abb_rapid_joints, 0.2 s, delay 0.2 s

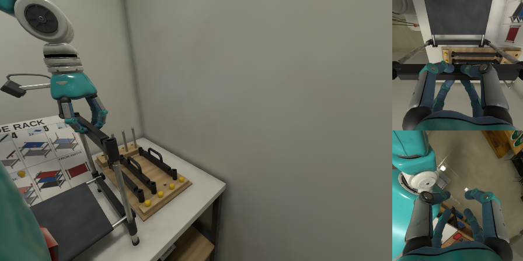R joints 145 65 -18 114 21 112 144, -82 -306 709, -1 -19 -98, -100 0 1, 40, tips 0 -27 123, 27 0 123, 0 27 123, -27 0 123. L joints 33 132 -66 138 -79 44 155, 211 492 304, 6 -1 -100, -72 69 -5, 20, tips 0 16 120, 18 0 120, 0 -17 120, -17 0 120. Torso joints 609. Base. Head 43 23. Camera 143 63 439, 67 63 -39, 68 -73 0
T_ROB_R: MoveAbsJ [145.2,65.3,-18.4,114.5,21.2,112.3,143.8], vmax, fine, tool0;
T_ROB_R: g_MoveTo 40.2;
T_ROB_R: Set_thumb [0.0,-27.0,123.3];
T_ROB_R: Set_index [26.6,0.0,122.7];
T_ROB_R: Set_middle [0.0,26.6,122.7];
T_ROB_R: Set_ring [-26.6,0.0,122.7];
T_ROB_L: MoveAbsJ [33.5,131.7,-66.3,137.9,-79.2,44.1,155.1], vmax, fine, tool0;
T_ROB_L: g_MoveTo 20.2;
T_ROB_L: Set_thumb [0.0,16.5,119.9];
T_ROB_L: Set_index [17.9,0.0,120.4];
T_ROB_L: Set_middle [0.0,-17.1,120.2];
T_ROB_L: Set_ring [-16.9,0.0,120.4];
Set_torso [608.7];
Set_base [0.0,0.0,0.0];
Set_head [42.9,23.0];

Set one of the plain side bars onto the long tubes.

T_ROB_R: g_MoveTo 40.3;
T_ROB_R: Set_index [26.9,0.0,122.8];
T_ROB_R: Set_middle [0.0,26.9,122.8];
T_ROB_R: Set_ring [-26.9,0.0,122.8];
T_ROB_L: MoveAbsJ [31.5,129.1,-66.9,137.6,-83.5,42.3,158.2], vmax, fine, tool0;
T_ROB_L: g_MoveTo 5.3;
T_ROB_L: Set_thumb [0.0,-14.5,95.8];
T_ROB_L: Set_index [-25.1,-1.0,74.4];
T_ROB_L: Set_middle [0.0,24.9,75.1];
T_ROB_L: Set_ring [25.1,-1.0,74.4];
Set_base [0.2,0.0,0.0];
Set_head [42.8,23.0];
